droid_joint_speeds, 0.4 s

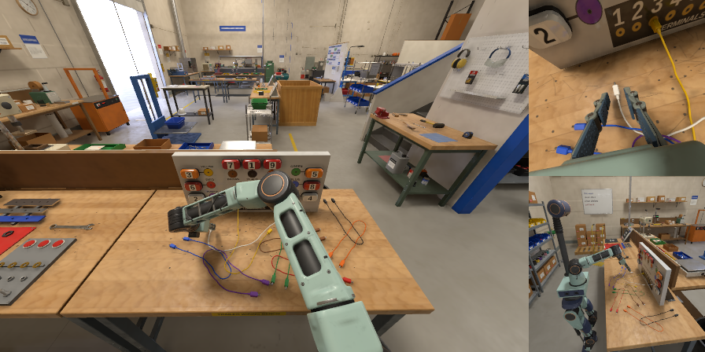R joints -11 74 61 87 -108 70 107, 567 402 56, 57 -4 -82, -4 -100 2, 34. Torso joints 433. Base. Head 0 34. Camera 8 135 728, 83 0 -56, 0 -100 0

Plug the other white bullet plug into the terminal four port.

[-0.04, 0.11, -0.08, -0.15, -0.06, -0.10, -0.02, 0.75, 0.000, 0.000, 0.000, 0.000, 0.00, 0.00]
